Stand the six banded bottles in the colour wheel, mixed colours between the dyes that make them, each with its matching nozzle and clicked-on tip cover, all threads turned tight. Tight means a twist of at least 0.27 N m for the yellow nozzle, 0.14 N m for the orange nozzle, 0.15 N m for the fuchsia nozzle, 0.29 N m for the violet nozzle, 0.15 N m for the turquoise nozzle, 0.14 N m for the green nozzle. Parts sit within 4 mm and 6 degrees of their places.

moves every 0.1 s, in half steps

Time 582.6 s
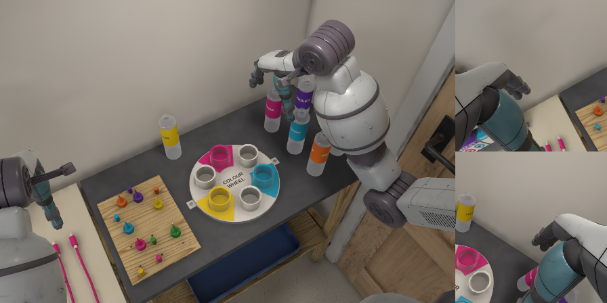C554 R526679421500600501446500584119t521486652i530630654m506630655e600714366 L399680353500600500553500415119t521513652i530370654m506370654e437679233

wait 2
Li501500500m501500500
Li503500500m502500500
Lm503500500
Li503499500
hold
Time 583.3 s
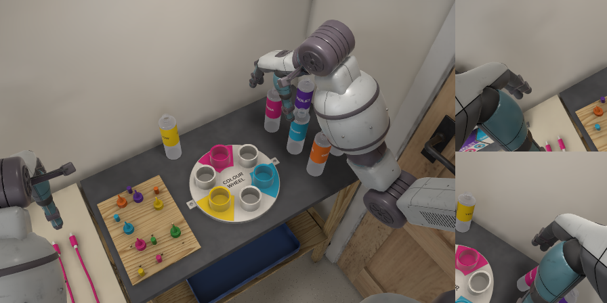C554 R526679421500600501446500584119t521486652i530630654m506630655e600714366 L399680353500600500553500415119t521514652i533370654m509370654e437679233

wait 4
Ri501500500m501500500
Ri503500500m502500500
Rm503500500
Ri503501500
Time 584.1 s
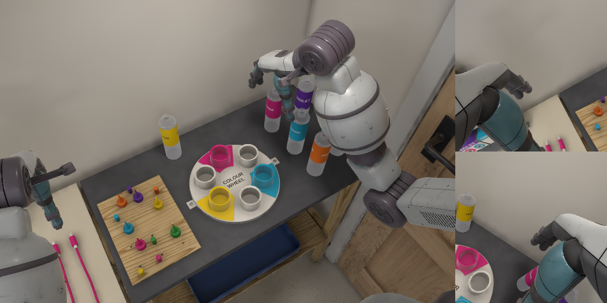C554 R526679421500600501446500584119t521486652i533629654m508630655e600714366 L399680353500600500553500415119t521514652i534370654m509370654e437679233

hold
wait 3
B499502498
B497506493
B494512485
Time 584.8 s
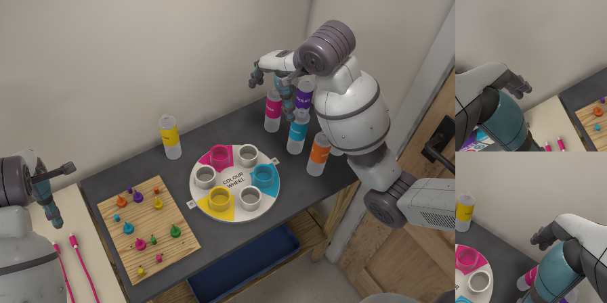C554 R527680421500600501447500585119t521486652i534630654m509630655e600714366 L399680354500600500553500415119t521514652i534370654m509370654e436679233

B491518477
B489525469
B487530463
B485534459
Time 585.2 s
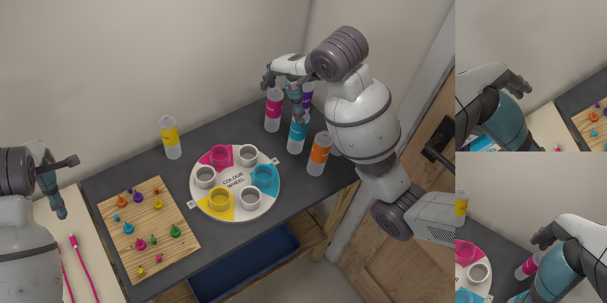C554 R534679417500600501454500589119t521486652i534630654m509630655e602714356 L402680361500600500546500411119t521514652i534370654m509370654e429679237

B484536456
B483538453
B483539452
B483538452
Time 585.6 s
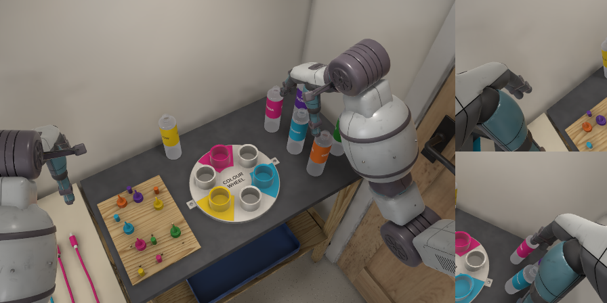C554 R545679409500600501466500594119t521486652i534630654m509630655e605714340 L406680370500600500534500406119t521514652i534370654m509370654e417679245

B484537455
B485534458
B487530463
B489525468
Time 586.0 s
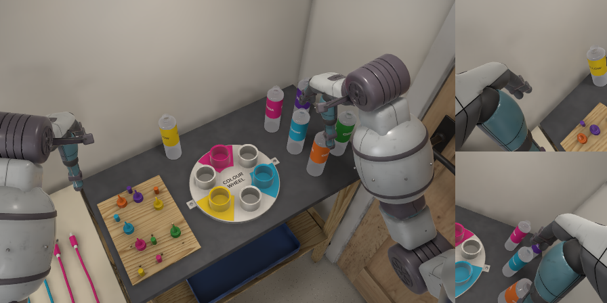C554 R553679400501600501477499597119t521486652i534630654m509630655e605714325 L411680379500600500522500403119t521514652i534370654m509370654e407679253

B491520475
B493514482
B496508490
hold
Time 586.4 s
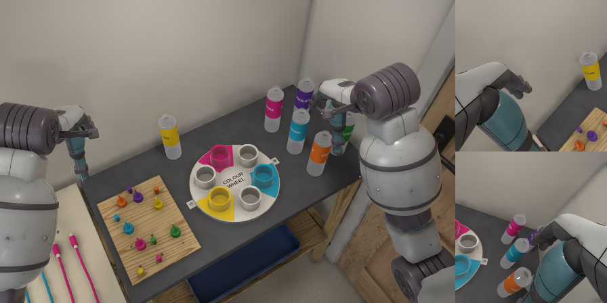C554 R557679396501600501483499598119t521486652i534630654m509630655e605714318 L414680383500600500517500401119t521514652i534370654m509370654e403679257

hold
hold
R502500502498506510500t500503501i500496501m500497500e510502498 L514500503500502500500t500497501i500504501m500503500
R502498502497512522500t500506501i500493501m500493500e522504495 L528498509t500494501i500507501m500507500
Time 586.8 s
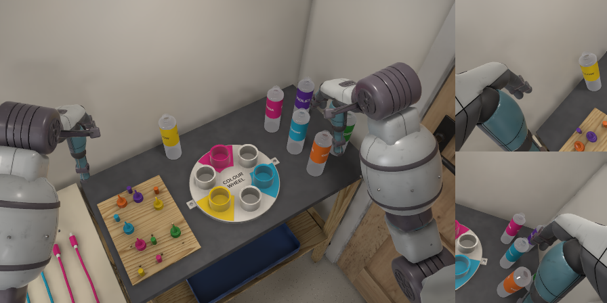C554 R557679397499600500484500599119t521487652i534629654m509630655e605714318 L415680383500600500516500401119t521513652i534371654m509370654e403679258

R506498502497518532500t500509501i500491501m500490500e534508489 L557498518500506500500t500491501i500509501m500510500
R508500504497522538500t500511501i500490500m500489500e541512481 L583498525500508500500t500489501i500510500m500511500
R510502504497524542500t500511500i500490500m500489500e547514472 L605498530500512500500t500489500i500510500m500511500
R508500504500524544500t500511500i500490500m500489500e551516468 L611496534500512500500t500489500i500510500m500511500
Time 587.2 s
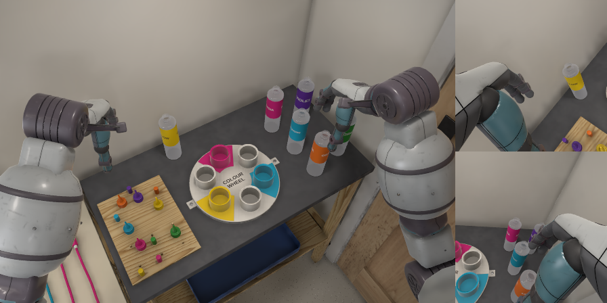C554 R557679397474597500498499600096t522500654i534616655m509617654e613716315 L430679388500600500511500401096t522500654i534384655m509384654e407681265

R506500502502524544500t500510500i500490500m500489500e553518460 L613496534500512500500t500490500i500510500m500511500
R506502502503524542500t500510500i500489500m500489500e554520454 L613498534500512500500t500490500i500511500m500511500
R506500502505524542500t500511500i500490500m500490500e542524444 L611496534500512500500t500489500i500511500m500511500
R506502500505524542500i500497500m500496500e514534431 L613498534500512500500t500490500i500511500m500511500
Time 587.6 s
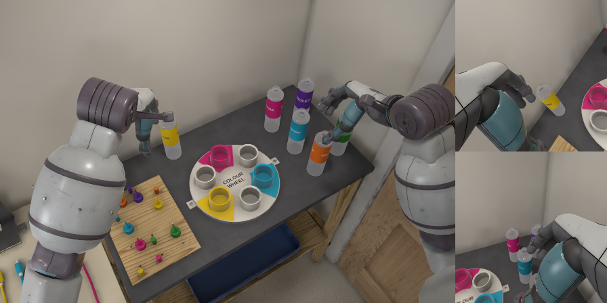C554 R557678398451587507513499599073t522511654i534604655m509604655e623720306 L450678394500600500504500400073t522489653i534396655m509396654e415685279

R506504500507524542500t500498500e511534424 L613496534500512500500t500491500i500511500m500511500
R502504500511524542500t500498500i500498500m500498500e509534418 L611496532500512498500t500491500i500511500m500511500
R502506500513526542500t500501500e521530417 L605498532500512498500t500491500i500506500m500505500
R502506498513526542500t501515499i499493500m500493499e509532412 L595498529500510500500t500491500i500506500m500505500
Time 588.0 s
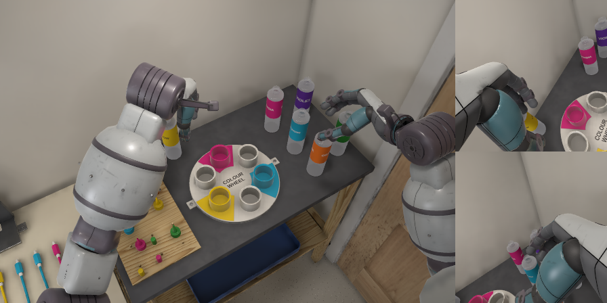C554 R557678399428565524532500595066t522514653i534600655m509600655e626726291 L476678402500600500494500400046t522476654i534410655m509410655e426686292

R502506498515524539500t500501500i500499500m500499500e509526412 L571498522500508500500t500498499
R500506498517524537500t500501500i500499500m500499500e511522414 L544496512t501486497i499511498m500510498
R498506498519526537500t499495500i500502500m500503501e513518415 L520500505t500499500i500501500m500502500
R498506498521526537500e503516420 Lt500496500i500502500m500502500
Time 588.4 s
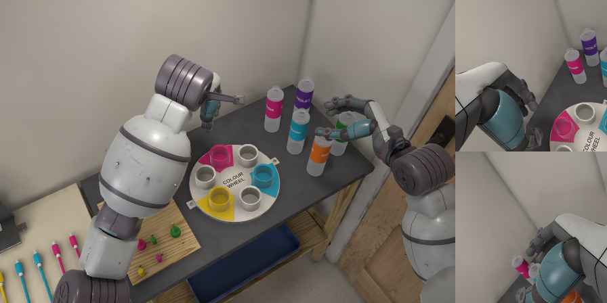C554 R557678399420541543547500588060t522518653i534598655m509598654e628731274 L487677405499600500491500400028t522466652i533418654m509417654e432687299

R498506498519522531500m500501500e493514428 Lt499504501i500496501m500497501
R498508498517516523500e484512445 Li500498500
R498502500510510514500e485506467
hold
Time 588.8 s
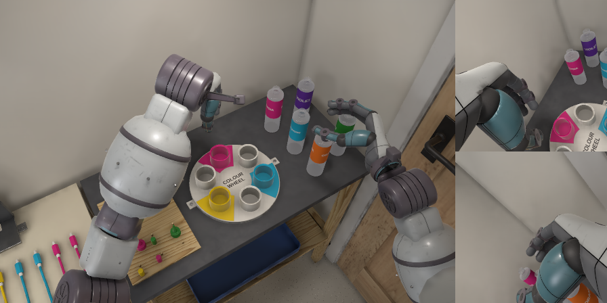C554 R557678399420521556557500582062t521517653i533599655m509599655e627733263 L487677405500600500491500400035t521470653i533415655m509415654e432687299

hold
hold
hold
Le486488498
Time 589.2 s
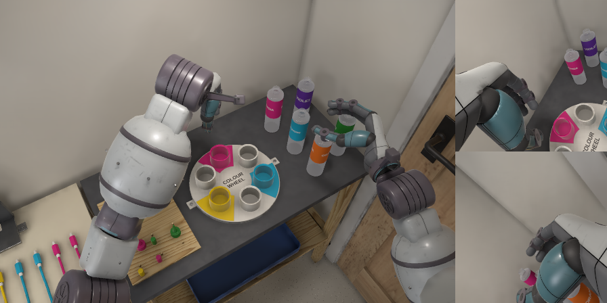C554 R557677399420521557558500582062t521517653i533599655m509599655e626733263 L487677405500600500491500400035t521470653i533414655m509414654e432687299

Le464466495
Le446446494
Le442438492
Le444436492
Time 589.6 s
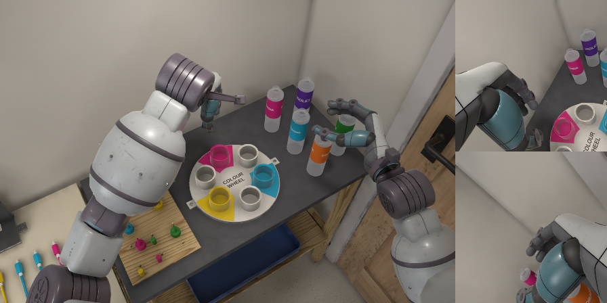C554 R557677399420521556558500582062t521517653i533599655m509599655e626733263 L487677405499600500491500400035t521470653i533414655m509414654e423677298

Le448436494
L500500500e452434494
Le456434494
Le460432495
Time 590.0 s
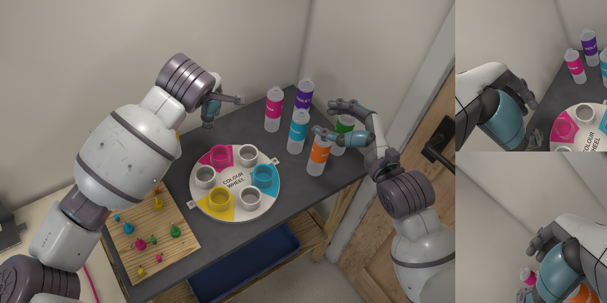C554 R557677400420521557558500582062t521517653i533599655m509599655e626733263 L487677405499600500491500400035t521470653i533414655m509414654e413664297

Le464434495
Le468436495
Le472434497
Le474436497
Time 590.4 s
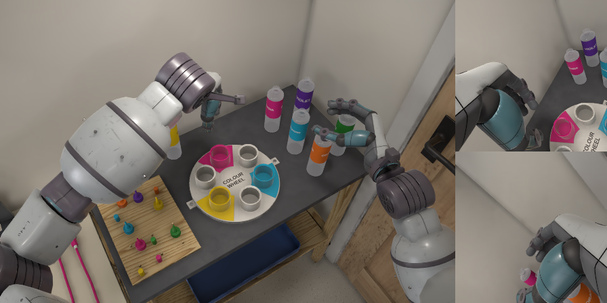C554 R557677399420521557558500582062t521517653i533599655m509599655e626733263 L487677405499600500491500400035t521470653i533414655m509414654e407651296

L500500500e478436499
Le480436499
L500500500500500498500e484436499
Le486438498
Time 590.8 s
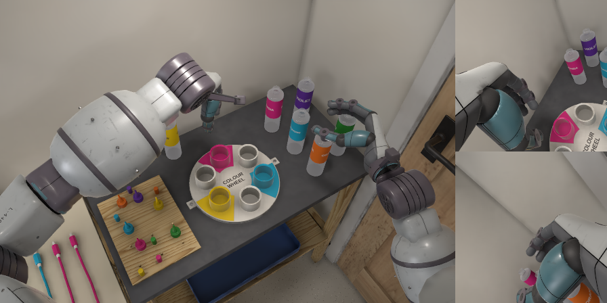C554 R557677399420521557558500582062t521517653i533599655m509599655e626733263 L487677405499600500491500400035t521470653i533414655m509414654e403638296

L500498500e488438498
Le490440500
Le494438502
Le496438502
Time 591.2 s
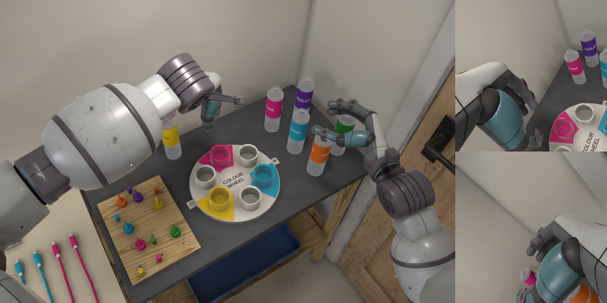C554 R557678399420521557558500582062t521517653i533599655m509599655e626733263 L487677405499600500491500400035t521470653i533414655m509414654e401625296

L500498500e498438502
Le498440500
Le502440504
Le504438504
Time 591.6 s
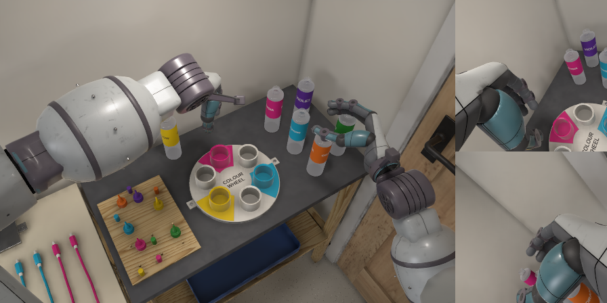C554 R557677399420521557558500582062t521517653i533599655m509599655e626733263 L486677405499600500491500400035t521470653i533414655m509414654e401613297

Le506438504
L502498500e508442504
Le506466504
hold
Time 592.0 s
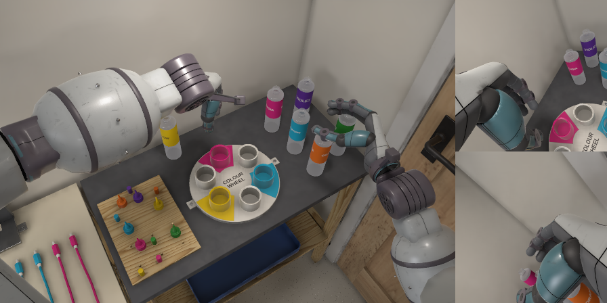C554 R557677399420521557558500582062t521517653i533599655m509599655e626733263 L487677405499600500491500400035t521470653i533414655m509414654e402602298

hold
hold
hold
hold
L500500500 E509500
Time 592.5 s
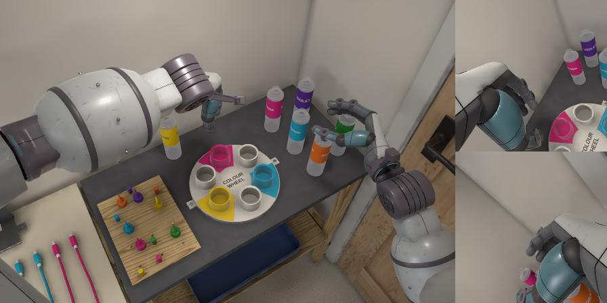C554 R557677399420521556558500582062t521517653i533599655m509599655e626733263 L487677405499600500491500400035t521470653i533414655m509414654e402602298

E532499
E565499
E593498
E605498
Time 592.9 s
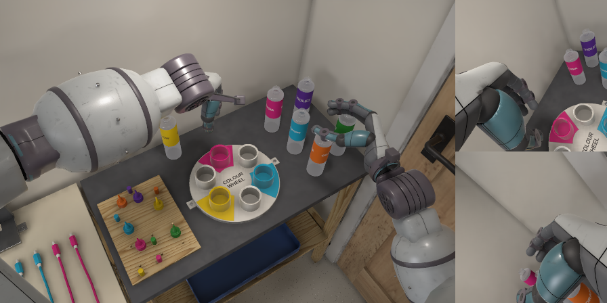C554 R557677400420521556558500582062t521517653i533599655m509599655e626733263 L486677405499600500491500400035t521470653i533414655m509414654e402602298

E595499
E565499
hold
hold
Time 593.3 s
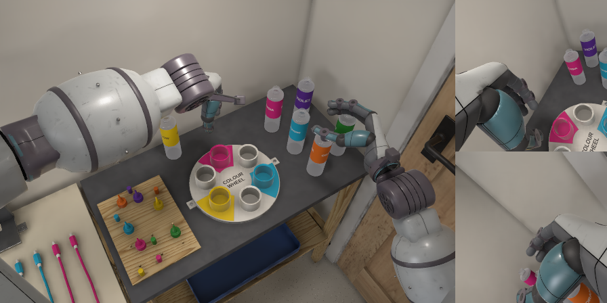C554 R557677399420521556558500582062t521517653i533599655m509599655e626733263 L486677405499600500491500400035t521470653i533414655m509414654e402602298

hold
hold
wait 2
R490504501e500500500 L507500508498502499500
R477512501e501500503 L517502519498506499500
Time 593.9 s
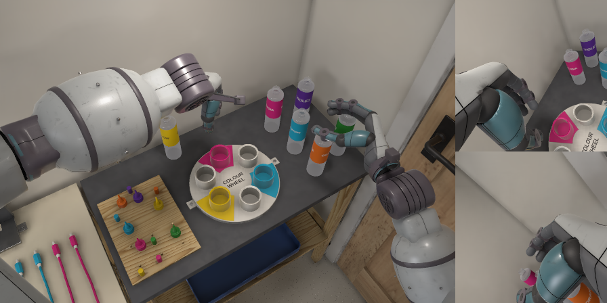C554 R556678399420521556558500582062t521517653i533599655m509599655e626733263 L487677405500600500490500400035t521470653i533414655m509414654e403602298

R453524502500502500500e500500509 L534504537500510500500
R435534503e499500513 L550508555500514500500
R417540502500502500500e498498524 L570508573501518498500
R407548504500502500500e499496531 L577508584501520498500
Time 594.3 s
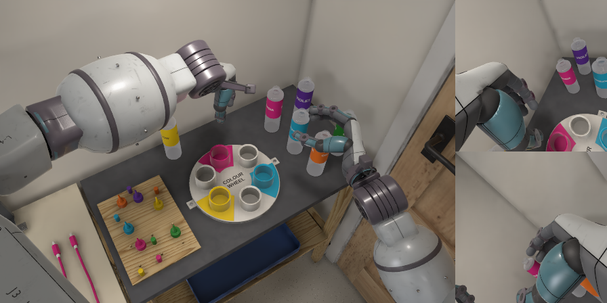C554 R544684400421521558559500581062t521517653i533599655m509599655e626733266 L496678415500600499481499402035t521470653i533414655m509414654e410602309

R402552503500502500500e491496536 L582512588501522498500
R401550502e479496534 L583508589503524499500
R400548500500502500500e479494543 L582510588503524499500
R402548501e486490554 L581510585503522499500
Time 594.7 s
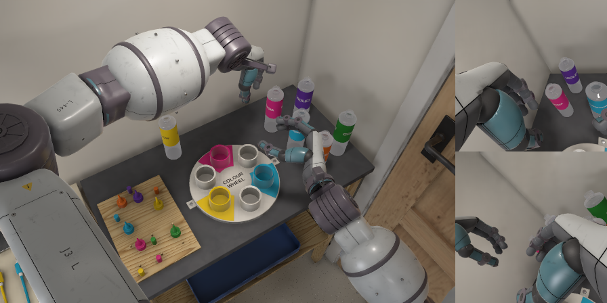C554 R524694400422521559560500580062t521517653i533599655m509599655e622732273 L513680433500600499465499406035t521470653i533414655m509414654e427605325

R412544502500502500500e492488560 L573508579501520498500
R424538502e492488557 L562510566500516500500
R445528500e489492537 L542506548503512499500
R464516499e487496516 L526502528503508499500
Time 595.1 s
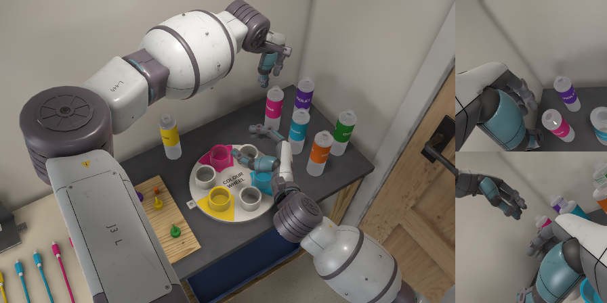C554 R508702401423520560561500579062t521517653i533599655m509599655e619730283 L526682447500600498454499411035t521470653i533414655m509414654e442610336

R483508498e491500504 L509500512
R494502499500500500500e497500501
hold
hold
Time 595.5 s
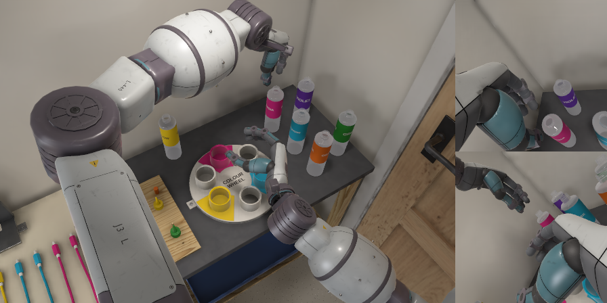C554 R506703401423520560561500579062t521517653i533599655m509599655e617730284 L528682448501600499453500412035t521470653i533414655m509414654e444610337

hold
hold
L503506499503500499500
L506516501
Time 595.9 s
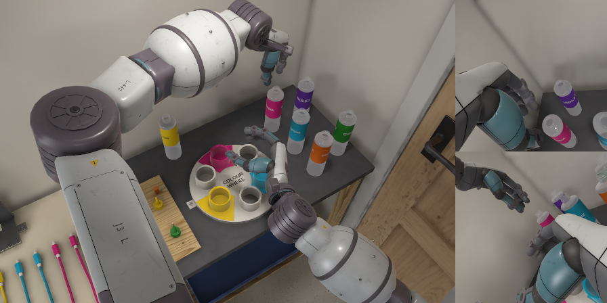C554 R506703401423520560561500579062t521517653i533599655m509599655e617730284 L528682448501600500453500412035t521470653i533414655m509414654e443610337

L513534501505500498500
L517544502506500497500
L513548501506500497500
L506542501t500499500i500501500m500502500e502520501
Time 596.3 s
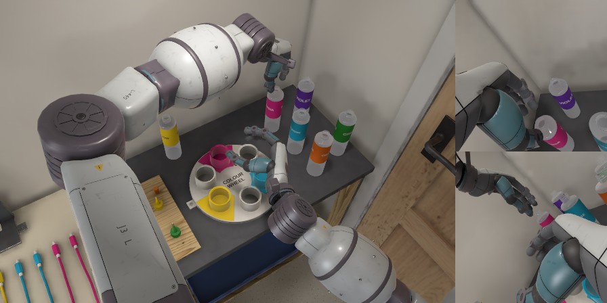C554 R506703401423520560561500579062t521517653i533599655m509599655e617730284 L531690449502600504453504412035t521470653i533414655m509414654e444615337

L502534501t500495500i500505500m500505500e501512498
L500528500t500492500i500508500m500508500e501510498
L500514500t500489500i500511500m500510500
Lt500497499i500502499m500502499
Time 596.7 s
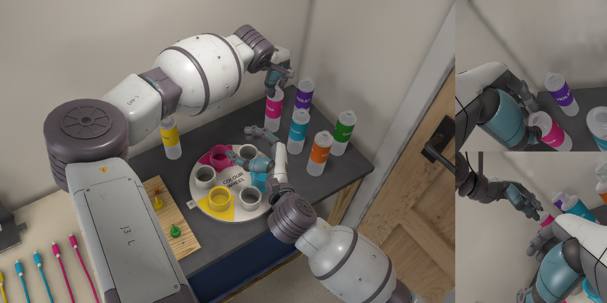C554 R506703401423520560561500579062t521517653i533599655m509599655e617730284 L531695449503600504453505412020t521462653i534422655m509422655e445618337

Lt501485496i499508498m500508497
Lt503471489i498514495m499513494
Lt505463484i497520493m499518492
Lt506468486i496522491m499512494
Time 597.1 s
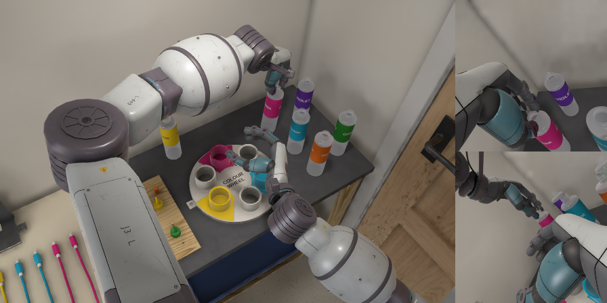C554 R506703401423520560561500579062t521517653i533599655m509599655e617730284 L531695449503600504453505412005t519453650i535421655m508434650e445618337

Li495526490m500507497
Lt508475490i496526491m500500502
Lt508478492i497522493m500498503
L500494500t508485495i497519494m501495503
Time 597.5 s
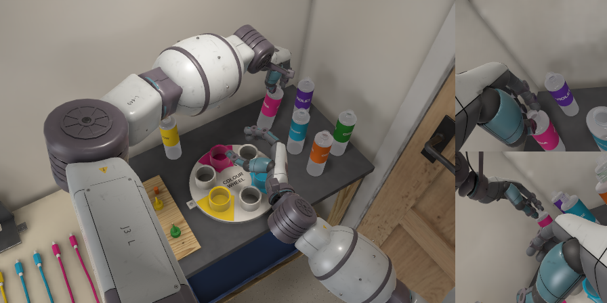C554 R506703401423520560561500579062t521517653i533599655m509599655e617730284 L531695449503600504453505412000t518450650i536420656m508438649e445618337

L500484500t508492498i495516495m501494503
L495474497t507499500i496513496m501492503
L486470492t506501501i497512497m501490504
L467464484501500498500t504501500i498510497
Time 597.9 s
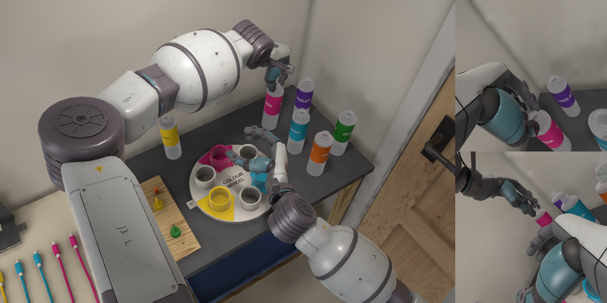C554 R506703401423520560561500579062t521517653i533599655m509599655e617730284 L530692448503600504453505412007t521454652i534421655m509433652e443616336

L446458473t503497499i498512496m500497501e447474468
L424452463t503492498i498510497m500503499e431468455
L418450455t503485496i498511497m499506498e426470448
L416454449t504479494i498513496m499508497e424476440
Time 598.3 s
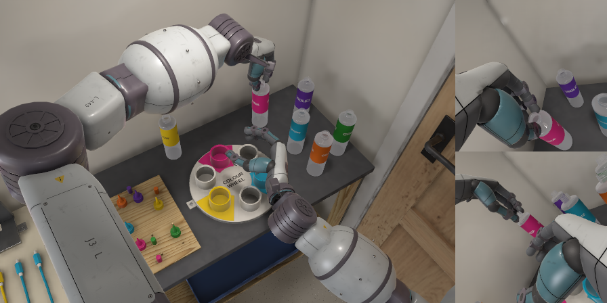C554 R506703401422520560561500579062t521517653i533599655m509599655e618730284 L517682441503600505453506412011t522458653i534424655m509430653e430610328

L419462444t504481493e425480436
L423472437t504483494i497515495e427484433
L427484426t504486496i497514496m500500501e428490428
L434496420t504489497i497513496m501498501e431494426
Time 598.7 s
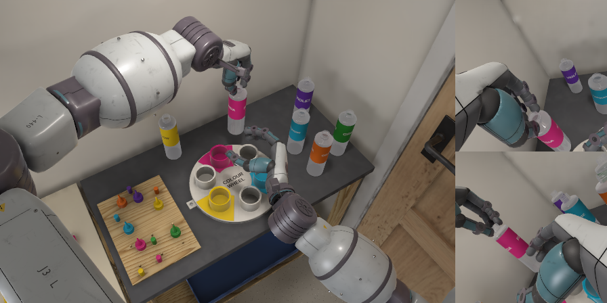C554 R506703401422520560561500579062t521517653i533599655m509599655e618730284 L501676429503600505453506412007t521456652i534422655m508435651e415607314

L443506421t504490497m501497501
L459512434t504492498i498512496
L473514453t504494499i498511497m500497502
L487510474t503495499m500497502
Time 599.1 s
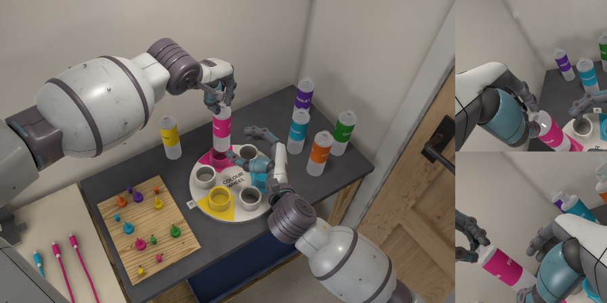C554 R506703400422520560561500579062t521517653i533599655m509599655e618730284 L491678415503600505453506412009t522457653i534423655m509433652e405608302

R502500501 Li498510497
L501502498t503494499i499508498
Lt502495499i499507498m500499500
Lt502496499
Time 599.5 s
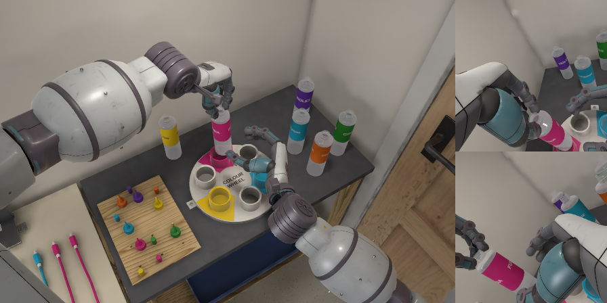C554 R506703401423520560561500579062t521517653i533599655m509599655e618730284 L491678414503600505453506412011t522459653i534424655m509431653e404608301

L497502501t501496499i499505498m500498500
L491508500t501497499i499505499
L487516499t501495499
L487528499t501492498i499507498m500501500
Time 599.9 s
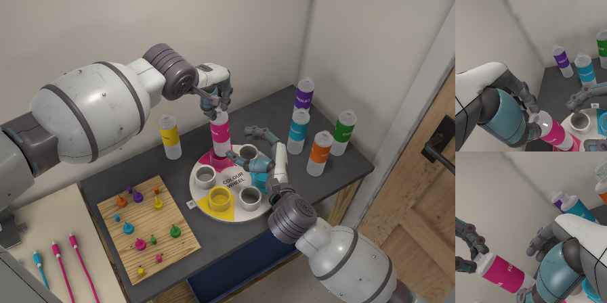C554 R506703401423520560561500579062t521517653i533599655m509599655e618730284 L489680414503600505453506412013t522460654i534424655m509429653e403609300

L490538501t502491498
L495546504i499508498m500502500e503514506
L501548507i499507498e506512510
L502542508t502493498
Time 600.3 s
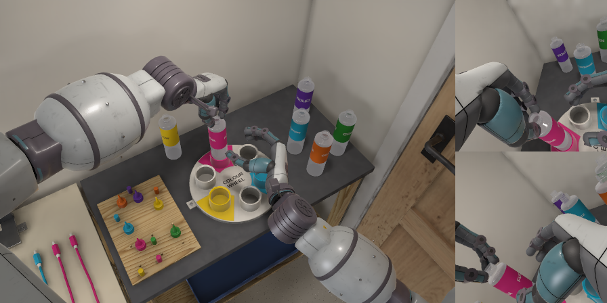C554 R506703401423520560561500579062t521517653i533599655m509599655e618730284 L488688415504600504453506412011t521459653i534424655m509431653e404612301

L503534504t502495499i499505499
L501518503t501498500i500502500
L500506500t500501500i500499500m500499500
hold
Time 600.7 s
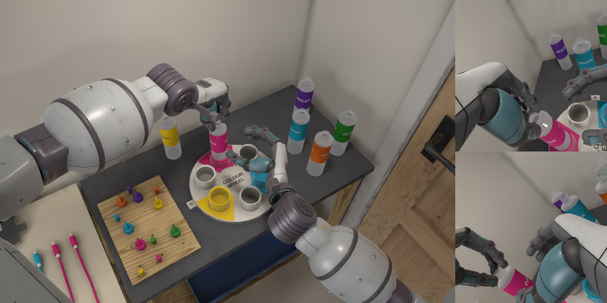C554 R506703401423520560561500579062t521517653i533599655m509599655e618730284 L489692416504600505453506412012t521459654i535423656m509431653e404614302

Lt500501500i500499500m500498500
Lt500501500m500498500
Lt500503500i500497500m500496500
Lt500507500i499494499m500491501
